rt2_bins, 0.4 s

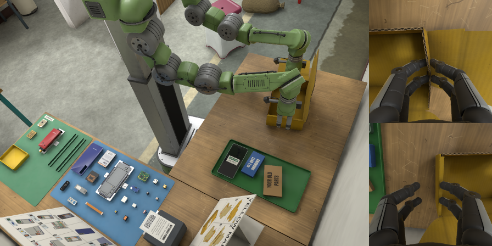R 595 -143 86, 1 3 -100, -6 100 3, 38, tips 18 -28 147, 18 26 145, -18 26 145, -18 -28 146. L 580 119 46, 1 0 -100, 0 100 0, 0, tips 19 4 146, 18 -10 146, -18 -7 143, -18 7 142. Base. Camera 636 -896 1128, -35 48 -80, 91 37 -17

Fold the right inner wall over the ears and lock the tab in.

0 129 130 138 132 127 128 166 128 128 128 128 129 128 128 129 128 128 128 128 128 128 129 128 128 128 254 128 134 130 128 120 131 128 119 132 128 136 132 128 128 128
